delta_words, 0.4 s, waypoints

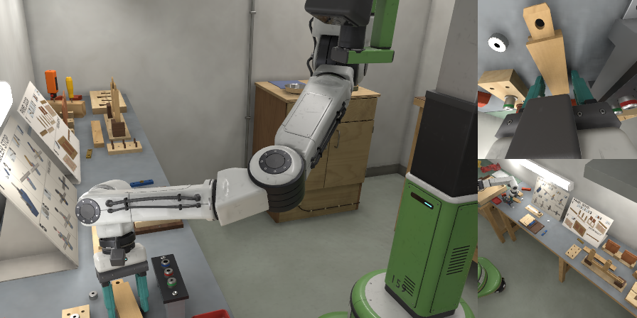R -201 604 653, 16 94 -31, 89 0 46, 54. Base. Camera 622, 1 38 92, 100 -4 0

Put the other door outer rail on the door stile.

R up 1 tipaway 0 close 54 B500500500
